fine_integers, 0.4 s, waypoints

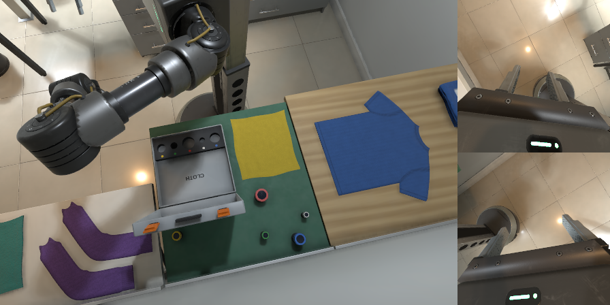R 414 -423 203, 29 41 -86, 82 -57 0, 110. L 464 71 203, 29 -41 -87, -82 -57 0, 54. Base. Camera 212 666 1008, -13 -26 -96, -89 46 -1
41431,-42273,20324,-24989,-13101,-6776,11000,46366,7139,20336,25065,-13030,6729,5382,0,0,0

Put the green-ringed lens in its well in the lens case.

41619,-42132,20314,-24995,-13106,-6768,11000,46482,7249,20273,25064,-13023,6725,5382,13,1,885
